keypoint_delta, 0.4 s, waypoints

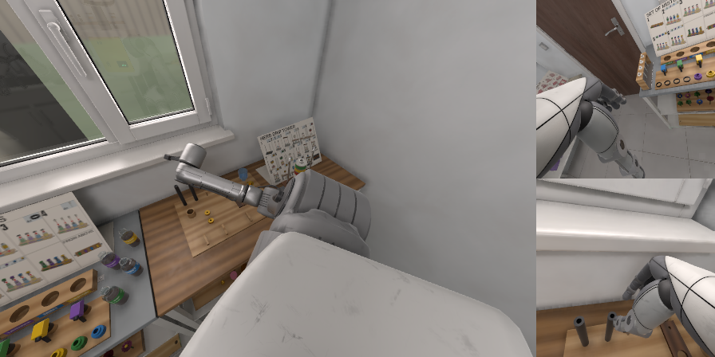R -372 574 624, -40 92 -3, -6 0 100, 18, tips 15 27 134, 16 74 135, 7 47 80, -11 43 71. L -569 403 -388, 0 100 0, 91 0 -41, 104, tips 9 10 133, 25 -112 135, 6 -113 135, -11 -113 131. Base. Head -66 44. Camera 774, 0 70 72, 100 0 0

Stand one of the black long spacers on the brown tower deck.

R487502498499500501499500501t500499499i500500500m500500500r501500500 L501499500 B500500500
